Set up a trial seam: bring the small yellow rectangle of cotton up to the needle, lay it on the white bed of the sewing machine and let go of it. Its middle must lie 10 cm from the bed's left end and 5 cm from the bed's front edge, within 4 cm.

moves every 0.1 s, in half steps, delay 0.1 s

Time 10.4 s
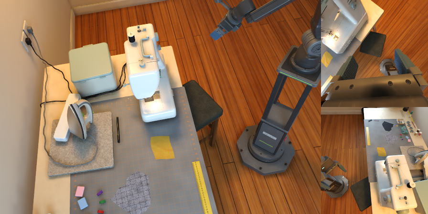C556 R544738508454583531554499584094

hold
R491510485500498500500
R476524464501496503497
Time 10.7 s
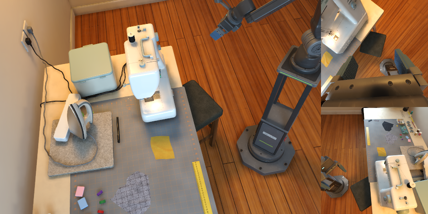C556 R544738508454583531554499584094

R462540441501492503500
R452552425500486504494
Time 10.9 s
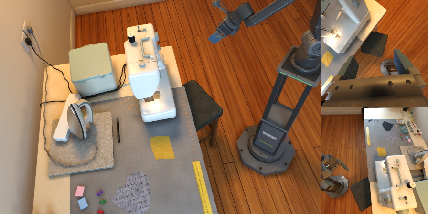C556 R539742501453583530552499585091

R446556417501484506500
R442558415500482507492
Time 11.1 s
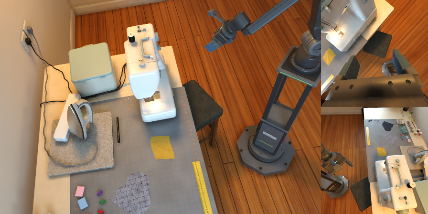C556 R534748493449582528547499588085

R444558413500480507500
R444558413500478507491
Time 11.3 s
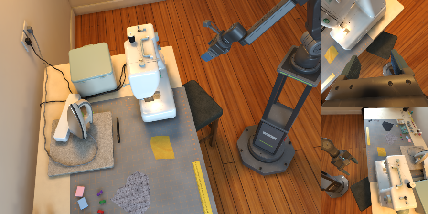C556 R528754483446580524541500591077

R444556413500476507500
R444556413501476510492
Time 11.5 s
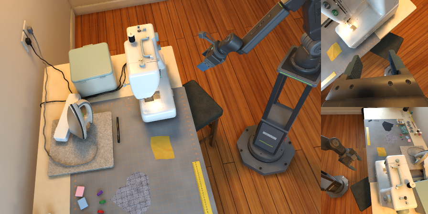C556 R522760474442579520533500594068

R444556413501476510500
R444558413499474509494
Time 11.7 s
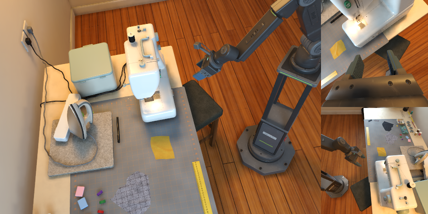C556 R516766465438577515525501597060

R444556413499474509500
R445556414501476510500
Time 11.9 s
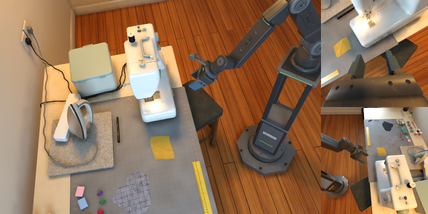C556 R512771458435575511518501598055

R444556413501476510500
R442556415502476508500
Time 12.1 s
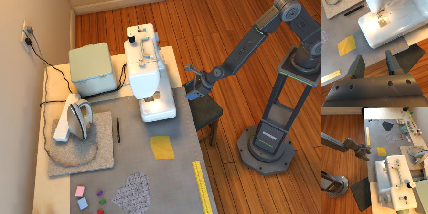C556 R506777449432573506510501600055

R444556413500478507500
R444556413500480507497
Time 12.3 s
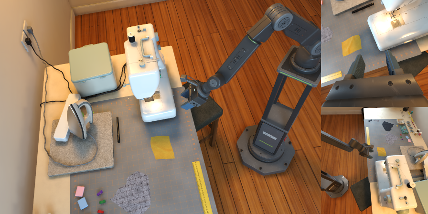C556 R500783440430571500501501600055

R442556415500482507500
R442554415500482507500
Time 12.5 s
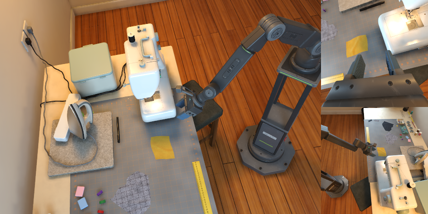C556 R493791429428570495493500600055

R449548423500486507500
R458538439500490504500
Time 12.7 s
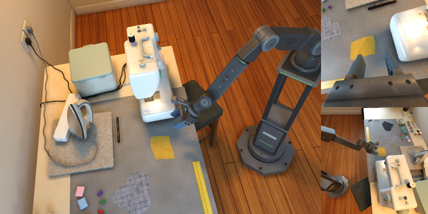C556 R489795422427568491488500599052

R472524461501494503500
R486508484
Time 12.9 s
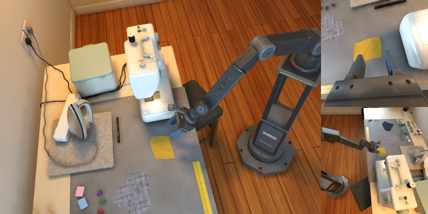C556 R485799417427568489486500599052

R495500497
hold
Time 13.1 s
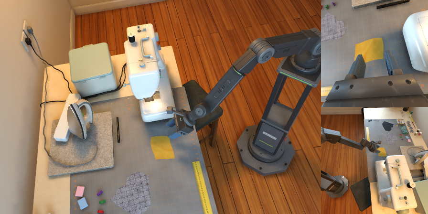C556 R485800415427567489485500599052

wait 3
R499498502
hold
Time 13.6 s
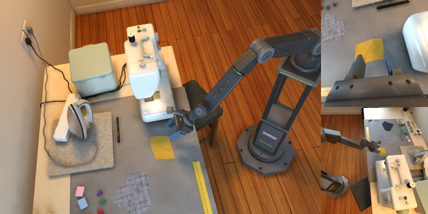C556 R484800415427567489485500599052

hold
R497502501500500500481
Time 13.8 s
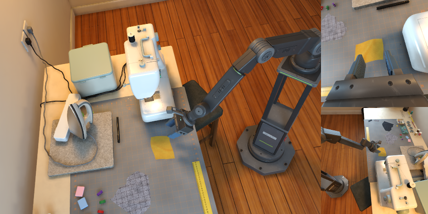C556 R484800416427567489485500599052

R484516499500502500500
R468534499500504500500
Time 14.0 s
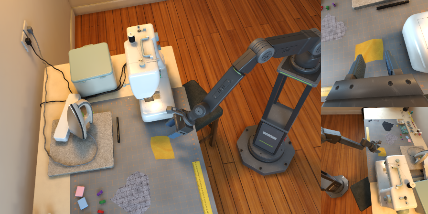C556 R484800416427567489485500599052

R456554499499508502500
R452562498499510502500
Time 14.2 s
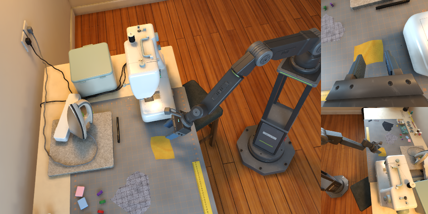C556 R481803416427567490486500599047

R466560498
R482548498
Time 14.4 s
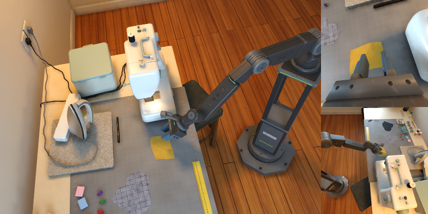C556 R475811415426567493491500600033

R493528500
hold
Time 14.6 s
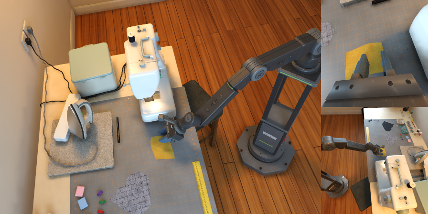C556 R474816416426567493491500600033

hold
hold
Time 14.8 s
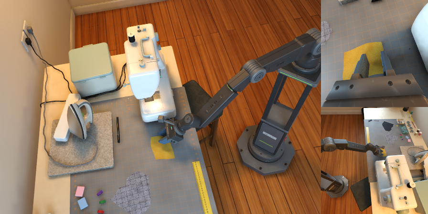C556 R474816415426567493491500600033

R500502500
R500506500
R500512500
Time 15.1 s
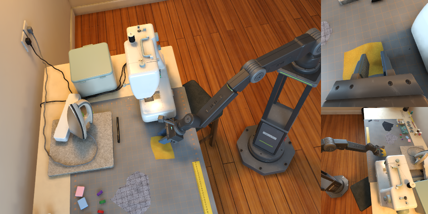C556 R474816415426567493491500600033

R498512499
R498512499
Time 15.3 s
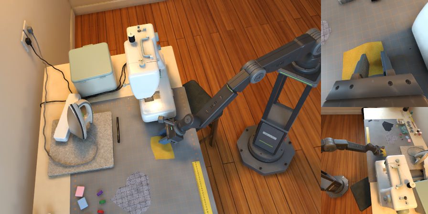C556 R474817415426567493491500600033

R500500500
hold
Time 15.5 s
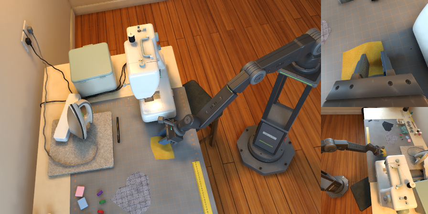C556 R473818415426566493491500600032

hold
hold
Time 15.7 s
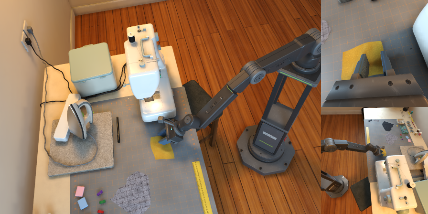C556 R473818415426567493491500600032

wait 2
R500500500500500500490
R502500501500500500490
R502500501500500500490
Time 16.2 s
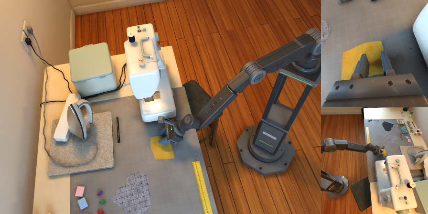C556 R473818415426567493491500600033

R500500500500500500490
R498500499500500500490
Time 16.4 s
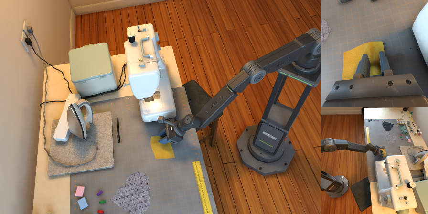C556 R474818415426567493491500600023

R500500500500500500490
R500500500500500500490
